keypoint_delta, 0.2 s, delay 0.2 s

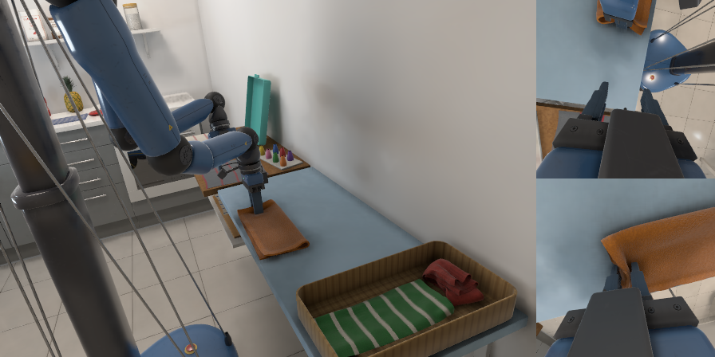R -93 525 978, 4 99 -11, 30 -11 -95, 22. L -182 429 1134, 14 91 -39, -94 0 -34, 60. Base. Camera 540, -4 40 92, 99 11 0

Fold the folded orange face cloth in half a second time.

R504505490502498489494502515 L501500501500501500500501500 B500500501
